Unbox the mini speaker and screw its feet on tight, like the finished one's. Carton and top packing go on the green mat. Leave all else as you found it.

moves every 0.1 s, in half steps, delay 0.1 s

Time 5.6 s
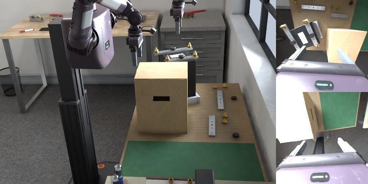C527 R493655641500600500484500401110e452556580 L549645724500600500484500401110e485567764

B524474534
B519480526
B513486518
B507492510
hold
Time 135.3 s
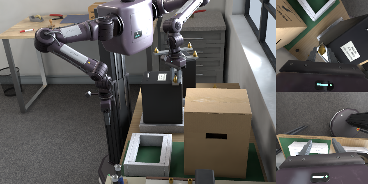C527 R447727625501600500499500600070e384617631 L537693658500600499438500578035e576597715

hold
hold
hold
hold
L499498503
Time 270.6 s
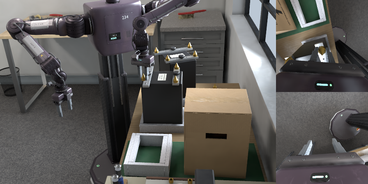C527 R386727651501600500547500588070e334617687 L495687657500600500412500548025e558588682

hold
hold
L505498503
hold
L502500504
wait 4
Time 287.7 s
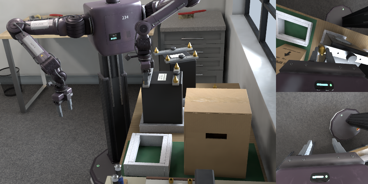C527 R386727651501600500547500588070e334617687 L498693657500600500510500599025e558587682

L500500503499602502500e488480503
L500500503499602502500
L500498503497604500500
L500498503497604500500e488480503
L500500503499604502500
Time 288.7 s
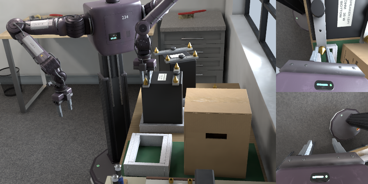C527 R386727651501600500547500588070e334617687 L498693657500600500588500452025e550576683

L502498504499602502500
L500500503500602500500
L500500503500604500500e475478504
L502498504500604500500
L502500504500602500500
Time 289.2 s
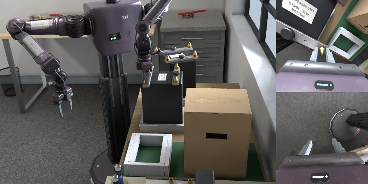C527 R386727651501600500547500588070e334617687 L498693657500600500509500400025e545571685

L500500503500602500500
L502500504500604500500e473480503
L500500503499604502500
L500500503500604500500
L500500503500602500500e472480505
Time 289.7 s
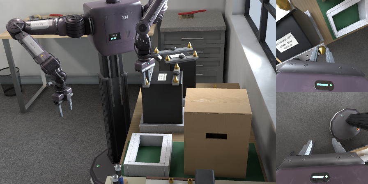C527 R386727651501600500547500588070e334617687 L498693657500600500422500437025e538566686

L500500503499596502500
L500498503499560502500
hold
hold
hold
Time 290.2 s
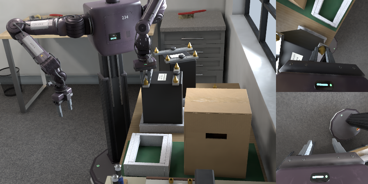C527 R386727651501600500547500588070e334617687 L498693657500600500402500478025e535563687

L500498503500500500510
hold
hold
hold
hold
hold
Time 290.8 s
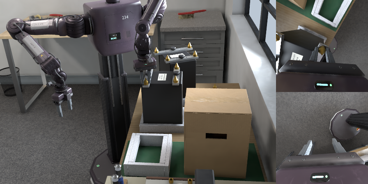C527 R386727651501600500547500588070e334617687 L498693657500600500402500478025e534563687

hold
hold
L503500502499476502500
L503500502500436500500
L500500503500408500500e520516492
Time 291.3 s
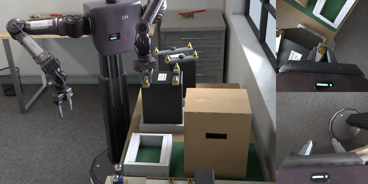C527 R386727651501600500547500588070e334617687 L498693657500600500410500456035e537565687

L500500503500398500500
L500500503500396500500
L502498501500396500500e522518494
L503498502500398500500
L502498504500398500500
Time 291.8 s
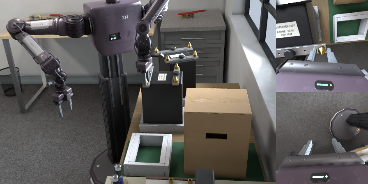C527 R386727651501600500547500588070e334617687 L498693657500600500486500401035e544569685

L500500503500396500500
L500500503500396500500e516518492
L500498503500398500500
L500498503500398500500
L502500501500396500500
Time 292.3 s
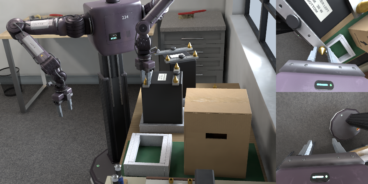C527 R386727651501600500547500588070e334617687 L498693657500600500574500433035e550575684

L503500502500396500500e511518495
L500500503500398500500
L500498503500398500500
L500498503501396498500
L502500504501398498500e512518494
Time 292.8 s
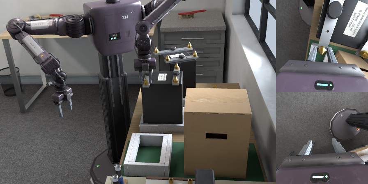C527 R386727651501600500547500588070e334617687 L498693657500600500597500525035e554581683

L502500504500398500500
L500500503500396500500
L500500503500396500500e511518495
L502500504500398500500
L500498503500398500500
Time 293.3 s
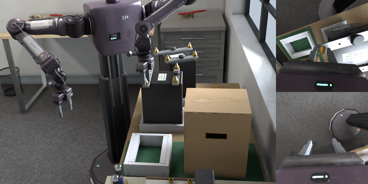C527 R386727651501600500547500588070e334617687 L498693657500600500533500594035e558586682

L500498503500396500500e508518496
L502498501500420500500
L500500503500462500500
hold
hold
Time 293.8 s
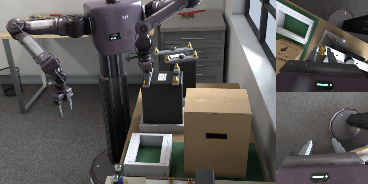C527 R386727651501600500547500588070e334617687 L498693657500600500477500597035e559589681

L502498504500502500465
hold
hold
hold
hold
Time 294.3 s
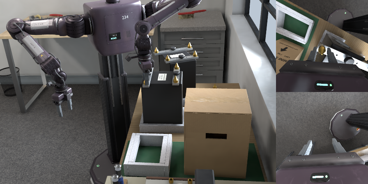C527 R386727651501600500547500588070e334617687 L498693657500600500478500598026e559589681

L500500503
hold
hold
L500500503500522500500
L500500503500564500500
L500500503500592500500e489480502
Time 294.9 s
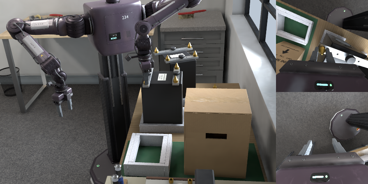C527 R386727651501600500547500588070e334617687 L498693657500600500501500600025e559589681

L500500503500600500500
L500500503499602502500
L500500503499602502500e488480503
L500500503500600500500
L500500503500600500500
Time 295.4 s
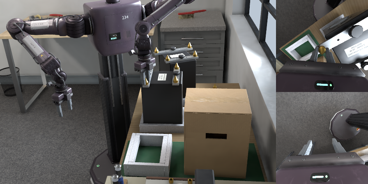C527 R386727651501600500547500588070e334617687 L498693657500600500582500557025e555583682

L502500504499602502500e485480504
L502500504499602502500
L502500504499602502500
L502500504499602502500
L502500504500602500500e480478503
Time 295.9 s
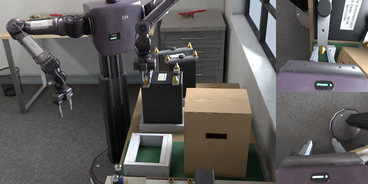C527 R386727651501600500547500588070e334617687 L498693656500600500593500464025e552578683

L502500504500600500500
L502500504500600500500
L502500504500602500500e478478504
L502500504499602502500
L502500504500602500500
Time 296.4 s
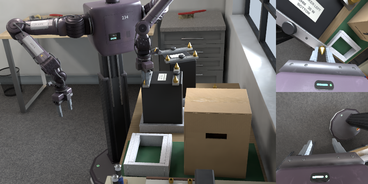C527 R386727651501600500547500588070e334617687 L498693657500600500525500403026e546572685

L503500502500604500500e473480503
L500500503500604500500
L500500503499602502500
L499500504499604502500
L500500503500582500500e476484503
